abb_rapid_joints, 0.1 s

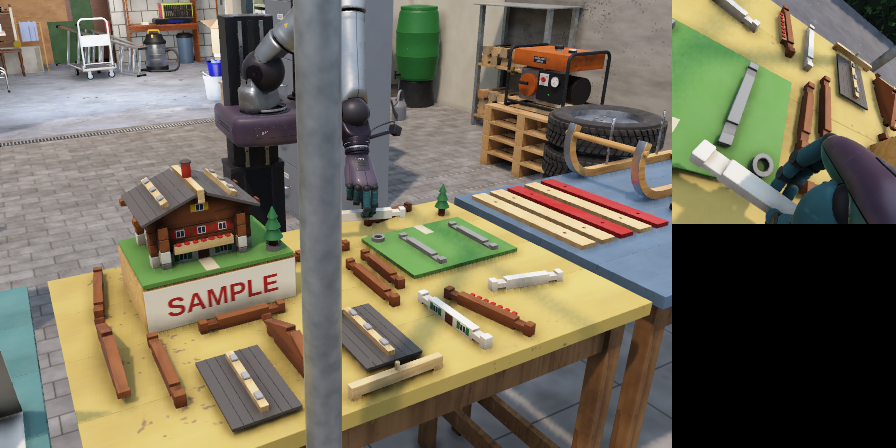R joints -46 43 -23 125 27 -7 16, 431 133 75, -15 3 -99, 97 -21 -16, 13, tips 15 32 124, 23 60 125, 6 60 125, -10 42 56, -22 41 51. Torso joints 791. Base. Camera 1680 -484 616, -85 36 -38, 40 92 0
MoveAbsJ [-46.0,42.7,-23.5,124.7,27.5,-6.8,15.5], vmax, fine, tool0;
g_MoveTo 13.0;
Set_thumb [15.5,32.0,124.0];
Set_index [23.2,60.1,125.1];
Set_middle [6.0,59.9,125.3];
Set_ring [-9.6,41.6,56.5];
Set_little [-21.7,41.0,51.2];
Set_torso [791.0];
Set_base [0.0,0.0,0.0];

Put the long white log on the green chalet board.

MoveAbsJ [-48.9,46.7,-26.0,113.8,27.5,-0.2,14.4], vmax, fine, tool0;
g_MoveTo 0.0;
Set_thumb [17.3,53.4,116.3];
Set_index [21.6,49.2,121.1];
Set_middle [5.4,48.3,120.2];
Set_ring [-10.6,42.5,55.6];
Set_little [-21.4,41.0,51.1];
